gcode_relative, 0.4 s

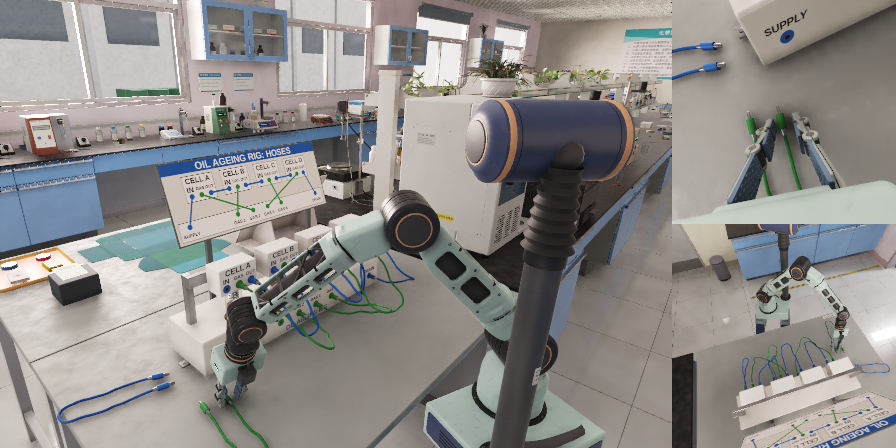R 353 516 25, 39 8 -92, 19 -98 0, 30. Base. Camera -441 663 727, 83 -43 -34, -45 -89 2

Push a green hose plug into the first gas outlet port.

G91 G1 X-0.6 Y0.2 Z-0.3 A0.1 B0.1 C0.1 S20.8
